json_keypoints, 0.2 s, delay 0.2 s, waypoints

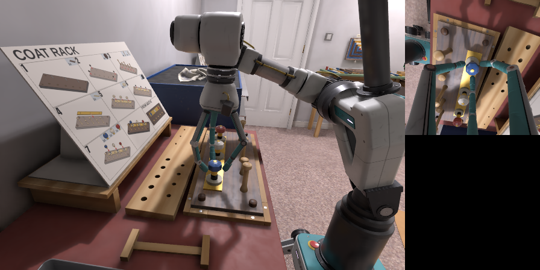R 507 154 74, 1 1 -100, 96 -27 0, 41, tips 0 -27 200, 24 14 200, -23 14 199. Base. Camera 485 605 362, 11 -90 -42, -99 -13 3
{"arm": {"points": [506.5, 153.2, 193.9, 477.6, 162.4, 73.8, 536.7, 145.6, 74.0], "thumb": [0.0, -27.0, 199.8], "index": [23.6, 13.8, 199.6], "middle": [-23.3, 13.7, 199.2]}, "base": [0.0, 0.0, 0.000]}

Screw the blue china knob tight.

{"arm": {"points": [506.7, 153.2, 193.0, 483.9, 139.7, 72.8, 530.3, 168.7, 73.2], "thumb": [0.0, -22.0, 199.8], "index": [19.6, 11.3, 199.6], "middle": [-20.3, 12.2, 199.2]}, "base": [0.0, 0.1, 0.000]}
